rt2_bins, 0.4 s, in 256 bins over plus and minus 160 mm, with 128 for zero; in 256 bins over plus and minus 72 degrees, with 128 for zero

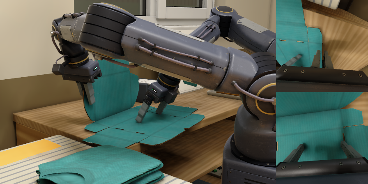R 472 -9 18, 48 0 -88, 0 -100 0, 110. L 579 163 85, 0 -35 -94, 100 4 -1, 10. Base. Camera -134 952 326, 55 -81 -20, -83 -56 1

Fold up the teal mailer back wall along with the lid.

0 128 128 132 128 128 128 0 128 128 128 128 128 128 255 128 128 128
